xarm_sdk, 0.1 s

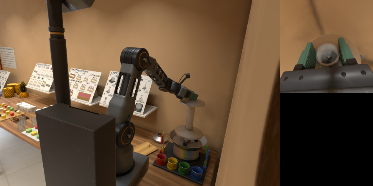R 545 -223 435, 47 -81 -34, -87 -50 0, 51. Base. Camera -481 -359 727, 86 42 -28, 44 -90 4
arm.set_servo_cartesian([545.5, -222.8, 435.1, -179.7, -70.1, -60.1])
arm.set_gripper_position(457)
base.move(0.0, 0.0, 0.0)

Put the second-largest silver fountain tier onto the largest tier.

arm.set_servo_cartesian([544.8, -223.5, 413.1, -179.7, -70.1, -60.2])
arm.set_gripper_position(384)
base.move(-0.2, 0.0, 0.0)
